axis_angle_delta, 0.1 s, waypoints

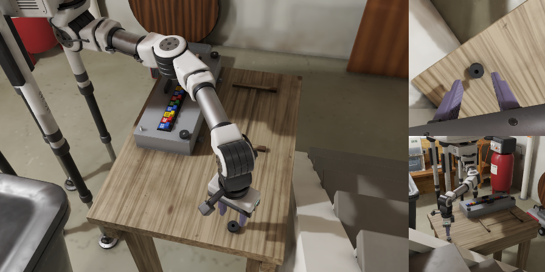R 724 -492 68, 0 0 -100, -87 50 0, 45. Base. Camera 711 -937 856, -7 67 -74, 100 7 -4

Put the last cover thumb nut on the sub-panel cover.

position: 0.0 0.0 -1.0; rotation: -0.43 -0.74 -0.51 0.4
base: 0.0 0.0 0.0
